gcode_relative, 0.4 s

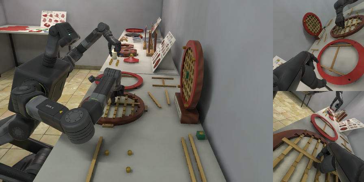R 457 -4 27, 1 5 -100, 2 100 5, 2, tips 16 34 125, 16 56 126, 6 45 63, -10 43 56, -21 40 52. L 402 478 153, 13 -12 -98, -75 64 -18, 41, tips 15 -8 124, 15 -85 126, 6 -44 74, -10 -40 66, -21 -39 60. Base. Camera 593 -975 547, -1 91 -42, 100 3 4

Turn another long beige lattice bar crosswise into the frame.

T1 G91 G1 X0.2 Y0.5 Z-1.2 A0.0 B0.0 C0.0 S4.5
T1 M100 (thumb) -0.4 -14.5 4.1
T1 M100 (index) -1.8 13.1 3.8
T1 M100 (little) -1.0 0.1 -1.0
